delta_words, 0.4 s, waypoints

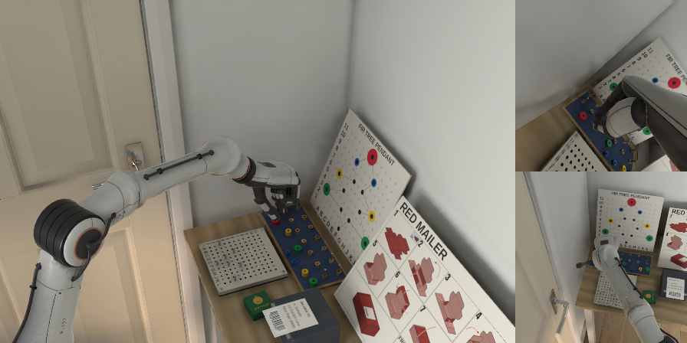R 33 1098 1249, 17 98 -6, 79 -10 61, 0, tips 21 53 177, 23 74 179, 9 64 92, -14 60 82, -31 59 74. Base. Camera 1169, -1 61 79, 100 2 0

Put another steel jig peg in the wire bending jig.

R left 79 down 1 near 44 tipnear 1 cw 9 tipleft 1t500509498i501493498m500500500r500500500l501500500 B500500500
